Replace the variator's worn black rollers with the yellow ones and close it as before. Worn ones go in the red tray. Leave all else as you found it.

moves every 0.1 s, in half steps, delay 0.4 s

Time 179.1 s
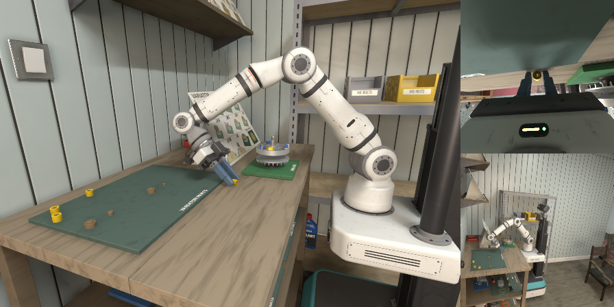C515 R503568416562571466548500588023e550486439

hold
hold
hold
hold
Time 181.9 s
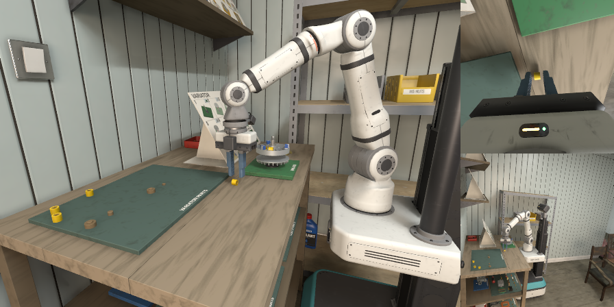C515 R505563418500600499588500452024e587466435

R500510500
R500518500500498500500
R500518500
R500512500
R500506500
hold
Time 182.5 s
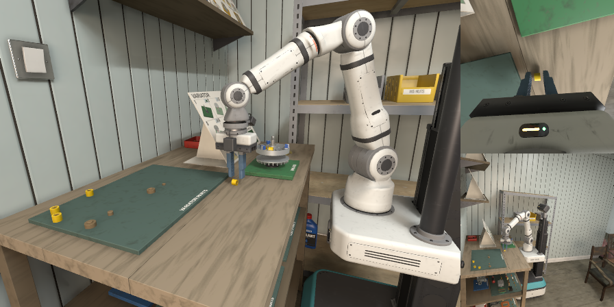C515 R505565418500600500587500452024e586466435

R500500500500500500488
hold
hold
hold
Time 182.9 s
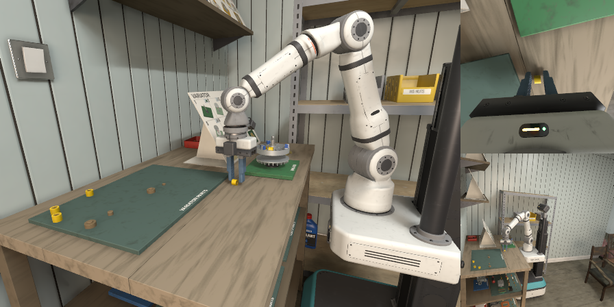C515 R505567418500600500588500452024e585466435

hold
hold
R500488500
R501472503500498500500
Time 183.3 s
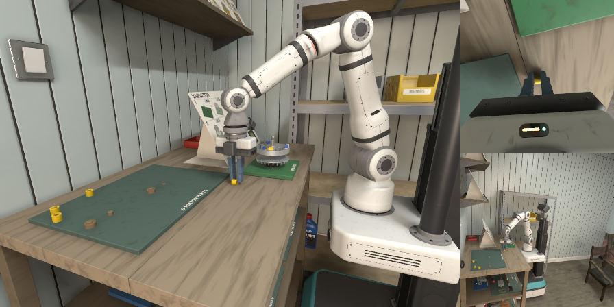C515 R504567418500600500588500452013e585466435

R507446504503488503500
R513424511510474508500
R530414523520452511500
R545414536527432513500
R562426549532424511500
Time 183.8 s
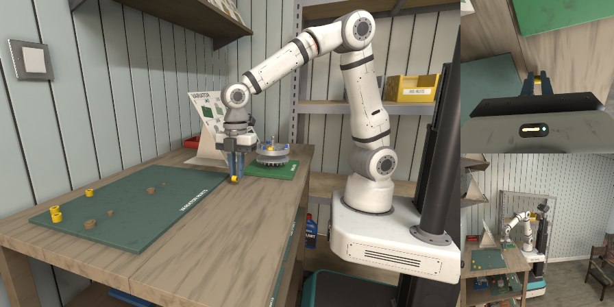C515 R505563418500600500589500454013e586466435

R574440557535424508500
R578456563539426505500
R581468566542430502500
R577482560539440498500
